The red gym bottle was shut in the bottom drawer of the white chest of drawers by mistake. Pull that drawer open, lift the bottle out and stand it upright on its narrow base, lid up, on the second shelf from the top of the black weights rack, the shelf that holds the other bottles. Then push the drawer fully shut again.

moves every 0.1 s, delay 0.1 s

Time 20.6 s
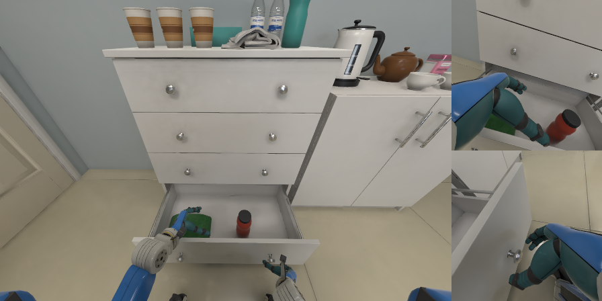C536 R551689305463566565587550498071t515504624i521593624m504586625e575627199 L480645331576559528541491409096t515512623i521394624m504394625e429633217 E500536

R499494492 L546513520500508508500e501503546
L545514520500508508500e502500548
L541513518501507508500e502498546
L536511516501506507500e505497540
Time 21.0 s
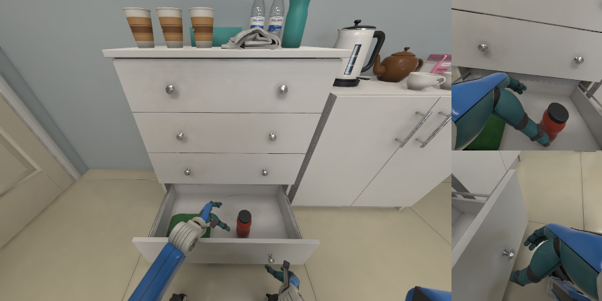C536 R551686301463567565587550498063t515508625i521586625m504586625e576625195 L500652340570568520530497405096t515512623i521394624m504394625e430635237 E500536

R500498500 L526508512500505505500e504495532
L519504508500504503500e500494525
L509502504501502502500e498496515
hold
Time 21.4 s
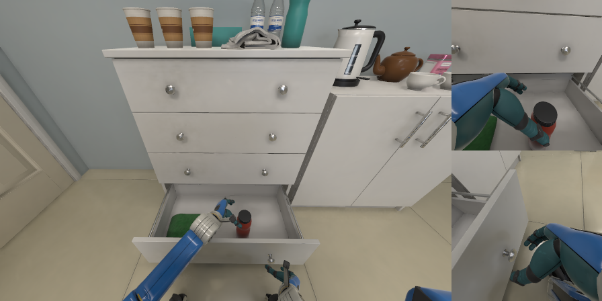C536 R551686301463566565587550498063t515508625i521586625m504586625e576625195 L513656345566574515523499403096t515512623i521394624m504394625e431633252 E500536

hold
hold
L500498500
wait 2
R499499500 L500497499
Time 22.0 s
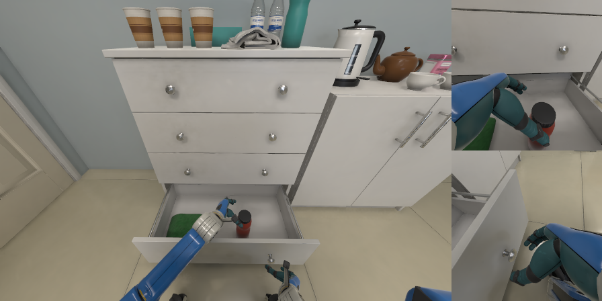C536 R551686301463566565587550498063t515508625i521586625m504586625e576625195 L513656346565574515523500403096t515512623i521394624m504394625e431632253 E500536

hold
hold
hold
L504507501t500496501i500502501m500501500
L509516502t500483504i500511503m500506501
